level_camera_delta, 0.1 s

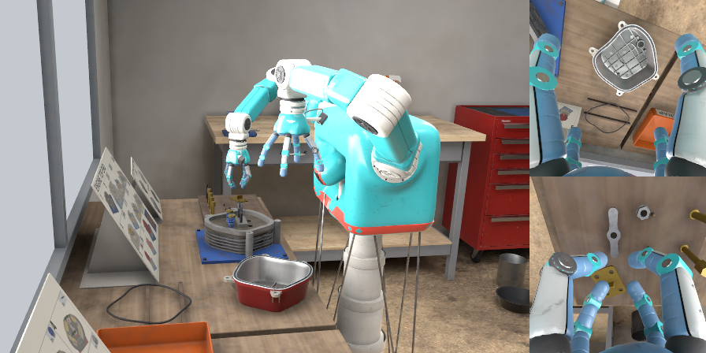R -78 548 1901, 1 100 0, -82 1 57, 33, tips 0 -23 123, 23 0 123, 0 23 123, -22 0 123. L 72 329 1321, 1 100 0, 96 -1 -26, 126, tips 0 73 123, 73 0 123, 0 -73 123, -73 0 123. Base. Camera 1469, 1 26 96, 100 -3 0

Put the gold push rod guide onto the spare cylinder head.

R501510532501518501499t500500500i500500500m500499500r500500500 L500500500 B500500500
